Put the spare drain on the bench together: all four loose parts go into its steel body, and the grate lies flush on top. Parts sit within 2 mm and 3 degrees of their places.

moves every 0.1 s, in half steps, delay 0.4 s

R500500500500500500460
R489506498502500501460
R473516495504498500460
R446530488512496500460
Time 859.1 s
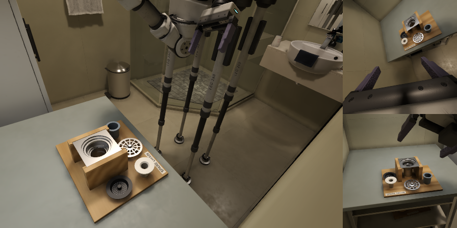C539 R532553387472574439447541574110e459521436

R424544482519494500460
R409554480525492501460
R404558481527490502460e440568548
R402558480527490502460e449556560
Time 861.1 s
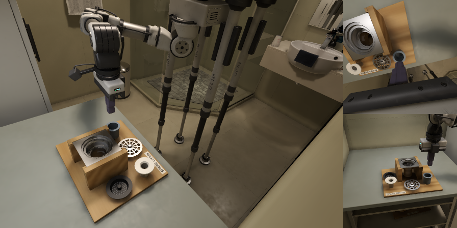C539 R464610373500600500440500580000e433564458

hold
hold
R503514499
R507528500501500498500
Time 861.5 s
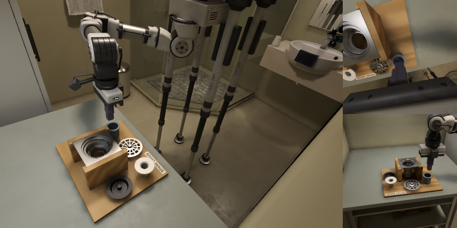C539 R464613373500600500439500580000e433565458

R510536499
R508536498499500497500
R505532499
R502528501
R500522500
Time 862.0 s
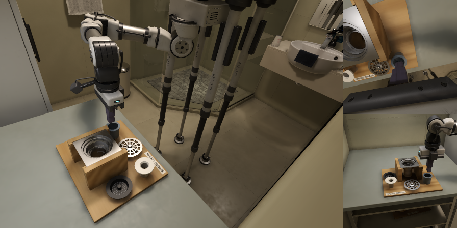C539 R464617373501600501440500580000e433567458

R500520500
R500512500
hold
hold
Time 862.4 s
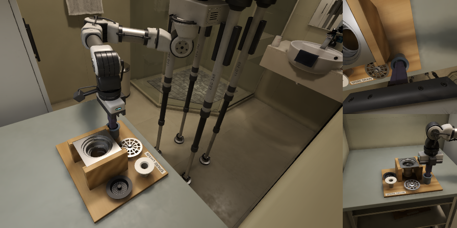C539 R465623373501600500439501580000e432570458

R500500500500500500512
hold
R500500500
hold
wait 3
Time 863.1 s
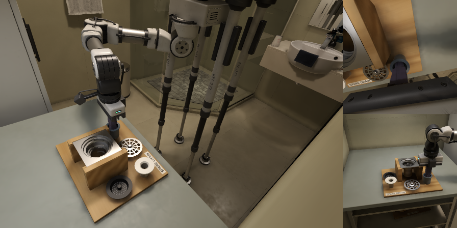C539 R465625373502600500439501580000e432571458

hold
hold
hold
R501480503
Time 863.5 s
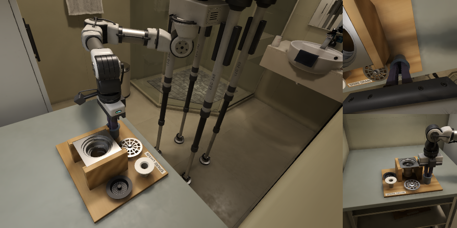C539 R465625373502600500440501580010e432571458

R501460505
R503432511
R504416516e503466507
R503404514e506452506
R502406501e513424501
R497428463e519428472
R493456428
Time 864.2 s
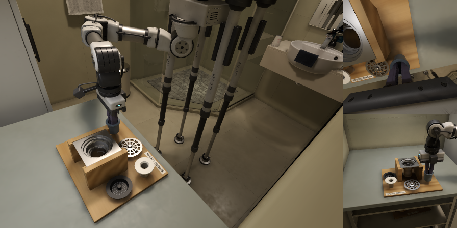C539 R466615375501600500440501580010e432566459

R490488405
R486502400
R487510403
R486510407
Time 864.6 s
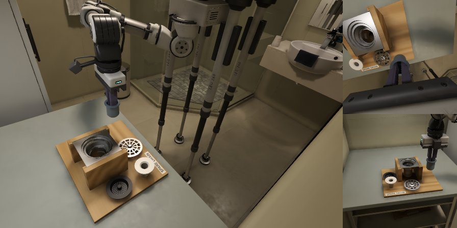C539 R466599371501600500440501580010e436554454

R489510425
R492508448
R495504474
hold
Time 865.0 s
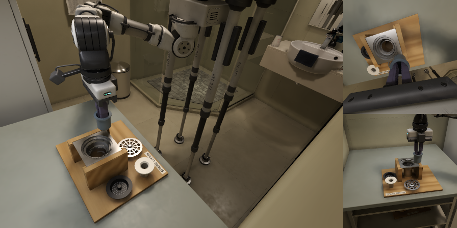C539 R463598354502600500440501580010e440554440

hold
hold
R499518497
R500536496499500502500
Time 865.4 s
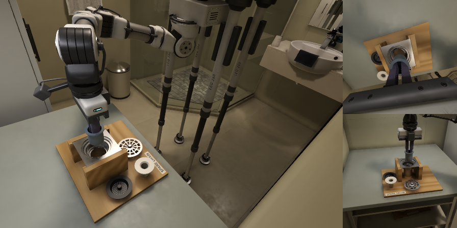C539 R462600343502600500440501580010e444555431

R500554496
R500558500
R499562502
R500560500
